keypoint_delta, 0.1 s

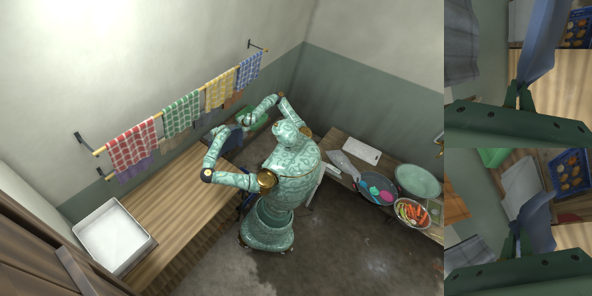R 161 1204 1224, -34 82 46, 49 57 -66, 9. L -15 1204 1095, -32 83 45, 50 55 -67, 7. Base. Camera 2275, 3 76 65, 100 -4 0

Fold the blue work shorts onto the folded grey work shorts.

R500500499502501497498496503 L500500499497496503502501497 B492472471
